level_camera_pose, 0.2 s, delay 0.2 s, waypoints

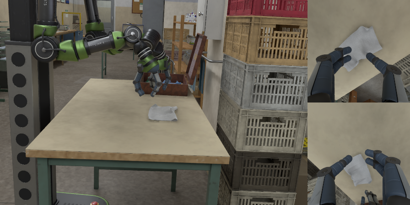R -13 299 1346, 0 100 0, -95 0 33, 30, tips 0 -24 145, 12 23 146, -12 23 146. L 45 319 1556, 0 100 0, 77 0 63, 35, tips 0 27 145, 12 -25 147, -12 -25 147. Base. Camera 1286, 1 25 97, 100 -5 0
R497575587500600500405500533030t500500500i500500500m500500500 L511580639500600500577500563035t500500500i500500500m500500500 B500500500

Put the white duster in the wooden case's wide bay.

R494567578500600500408500540032t500499500i500501500 L516579634500600500552500585039t500502500i500497500m500497500
